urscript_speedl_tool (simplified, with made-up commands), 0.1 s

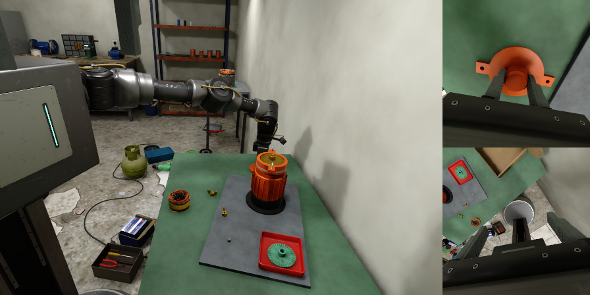R -119 18 217, 0 100 0, -39 0 -92, 110. L 208 569 949, 0 100 0, -21 0 -98, 40. Base. Camera 1372, 2 45 89, 100 -4 0

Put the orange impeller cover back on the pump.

right: speedl(in_tool([0.000, 0.000, 0.000, 0.00, 0.00, 0.00]), a=5)
right: rq_move(0)
left: speedl(in_tool([0.000, -0.001, -0.025, 0.00, 0.00, 0.00]), a=5)
left: rq_move(186)
set_base([0.000, 0.000, 0.00])
